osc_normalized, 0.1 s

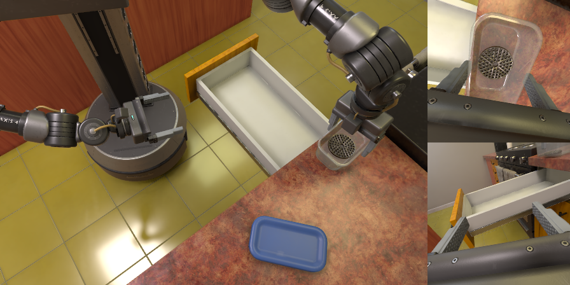R 404 251 876, -22 96 -14, 97 23 0, 110. L 579 681 928, 11 7 -99, 85 51 12, 90. Camera 863 305 1594, -44 6 -90, 15 99 -1

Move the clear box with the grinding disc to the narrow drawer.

[0.000, 0.000, 0.000, 0.000, 0.000, 0.000, -1.00, -0.002, -0.002, 0.006, 0.000, 0.000, 0.007, -0.49]
